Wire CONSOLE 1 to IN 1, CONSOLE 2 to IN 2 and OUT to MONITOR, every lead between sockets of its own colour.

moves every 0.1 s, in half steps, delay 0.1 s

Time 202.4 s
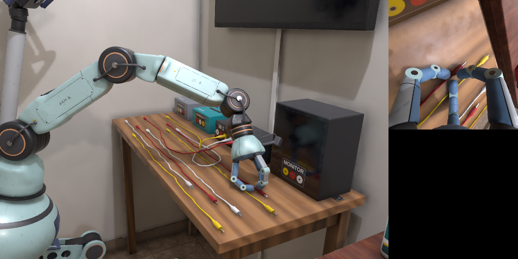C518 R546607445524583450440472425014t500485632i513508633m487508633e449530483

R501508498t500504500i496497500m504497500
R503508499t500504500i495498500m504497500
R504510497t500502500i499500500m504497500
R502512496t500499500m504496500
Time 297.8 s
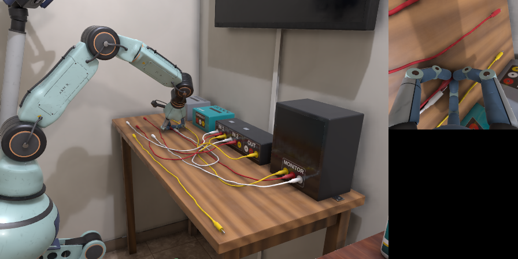C518 R476608584474583549557472577007t500487632i507504633m490508633e428516512

Rt500508495i491495491m511492492
Rt500509495i490494492
Rt500508495i492496494m510491491
Ri495497498
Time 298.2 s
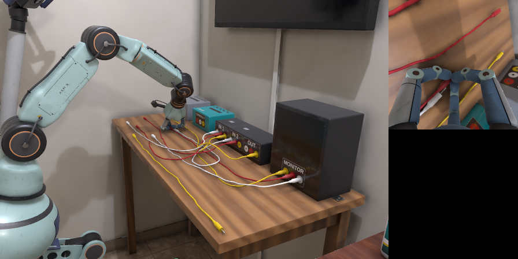C518 R476608583474583549557473577002t500488632i504502628m492508632e428516512

R501504503i496499499m507491493
R499494502
R499484497503502499500t500509494m504490497
R493480487503508499500t500508495i494498496m506492496
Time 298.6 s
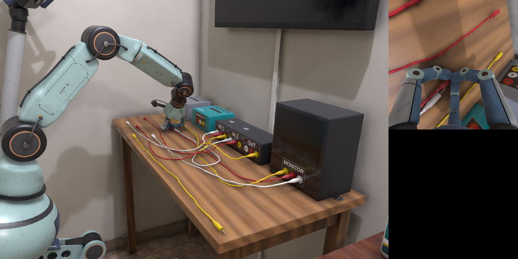C518 R476607584474583549557473577000t500488633i504501629m495507630e428516512

R488486476500516500500t500506496i496499498m503494497
R485494472500518500500t500504497i498501499m501495498
R486498470500520500500t500504498i497500499m503495498
R486504470499518502500t500501501i501502503m499498502
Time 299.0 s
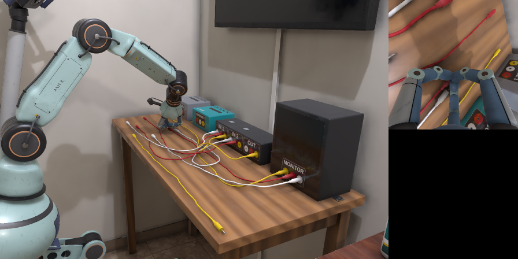C518 R474605579480583552566472570000t500489632i505501630m494506631e423510508

R490504479499512502500t500504500i499501502m502497501
R497504492498506499500t500505500m503497501
Rt500506499m504497499
R500500500500500500500t500504497i496498497m505497496
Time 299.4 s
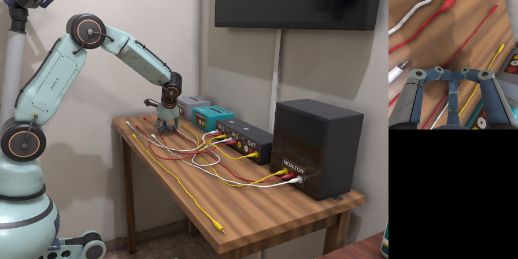C518 R472606575484583553571472565000t500491634i505503633m493504634e419507505

Rt500504497i495497498m505497496
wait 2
R500498500t500501497i499500498m502499497
R500496500t500494498i507504499m495503498
Rt500490499i512507500m491506499
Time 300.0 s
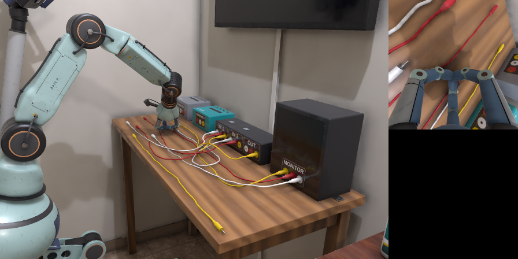C518 R472606575484583553571472565000t500491634i505503633m493503634e419507505

R500496500t500491500m491506500
R500488496
R504480488i503502500
R505484476500502500500m499501500
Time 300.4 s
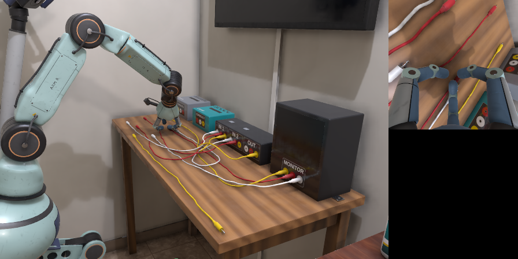C518 R472604575484583553571472565020t500482633i516509633m484509633e419507505

R509494464
R508498462
R506500470
R505500482
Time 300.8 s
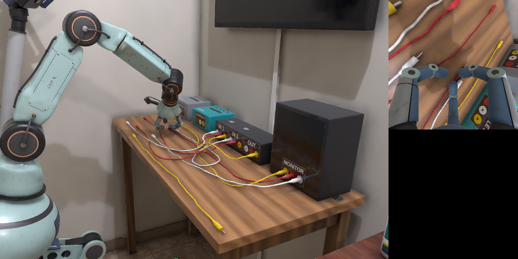C518 R474602568484583554572472564022t500481633i517510633m483510633e417505502

hold
R500500500500502500500
hold
hold
